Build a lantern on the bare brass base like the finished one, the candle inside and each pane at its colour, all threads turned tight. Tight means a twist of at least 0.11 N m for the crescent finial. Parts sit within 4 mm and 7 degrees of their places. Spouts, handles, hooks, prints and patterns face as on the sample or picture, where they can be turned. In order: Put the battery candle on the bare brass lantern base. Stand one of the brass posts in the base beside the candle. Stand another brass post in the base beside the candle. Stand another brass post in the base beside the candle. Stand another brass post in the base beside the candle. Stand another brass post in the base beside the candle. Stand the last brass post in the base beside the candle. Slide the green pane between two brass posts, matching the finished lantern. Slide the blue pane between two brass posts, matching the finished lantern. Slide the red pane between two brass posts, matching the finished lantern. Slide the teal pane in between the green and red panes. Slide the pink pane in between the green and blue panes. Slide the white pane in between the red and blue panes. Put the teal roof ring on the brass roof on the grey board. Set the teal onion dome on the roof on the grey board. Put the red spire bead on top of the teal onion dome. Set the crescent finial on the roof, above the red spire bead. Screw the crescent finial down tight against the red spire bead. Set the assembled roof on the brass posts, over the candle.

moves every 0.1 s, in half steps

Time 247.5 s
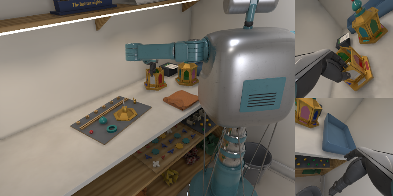C530 R662648584500600500493500600096t515488623i521606624m504606625e696644512 L497652606500600503468502405011t515466625i521440625m504440626e474582516

L500476500e498486498
L500472500
L500464500
L500454500
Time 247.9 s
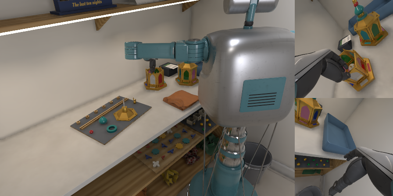C530 R662648584500600500493500600096t515488623i521606624m504606625e696644512 L497645606500600503468502405011t515466625i521440625m504440626e474580515

L500438502
L500432500
L500444500
L500464500
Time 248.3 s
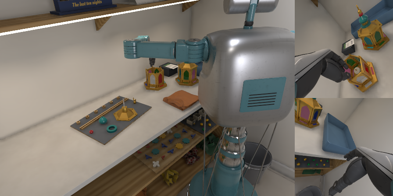C530 R662648584500600500493500600096t515488623i521606624m504606625e696644512 L497633606500600503468503405011t515466625i521440625m504440626e473577513

L500484500
hold
L500500500
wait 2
L495492491t500505500i500495501m500495500
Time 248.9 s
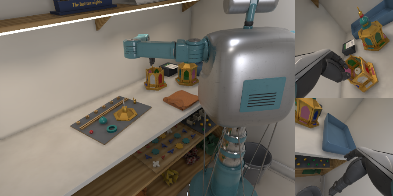C530 R662648584500600500493500600096t515488623i521606624m504606625e696644512 L497631606500600503468502405011t515466625i521440625m504440626e473576513

L489484478t500510500i500490501m500490500
L476482452t500515500i500485500m500485500
L463486429498500500500t500518500i500482500m500483500
L455492411t500519500i500481500m500482500
